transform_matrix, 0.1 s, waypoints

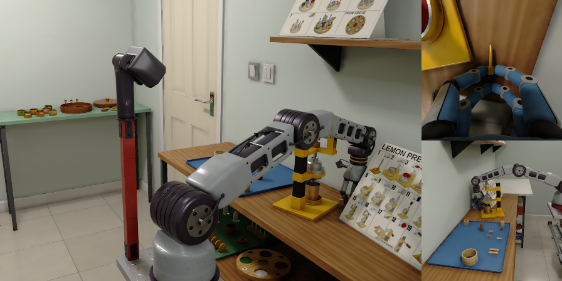R 1062 137 841, 0 1 -100, 99 12 0, 10, tips 18 -15 146, 18 12 146, -18 5 145, -18 -5 145. Base. Camera -96 -810 1449, 48 83 -26, 87 -50 1
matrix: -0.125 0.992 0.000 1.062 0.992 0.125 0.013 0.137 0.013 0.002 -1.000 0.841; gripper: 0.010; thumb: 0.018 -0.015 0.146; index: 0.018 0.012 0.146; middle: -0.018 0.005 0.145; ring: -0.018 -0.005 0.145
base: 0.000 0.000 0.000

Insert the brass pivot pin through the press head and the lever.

matrix: -0.132 0.991 0.001 1.062 0.991 0.132 0.020 0.137 0.020 0.004 -1.000 0.847; gripper: 0.000; thumb: 0.018 -0.002 0.141; index: 0.018 -0.007 0.138; middle: -0.018 -0.011 0.137; ring: -0.018 0.011 0.137
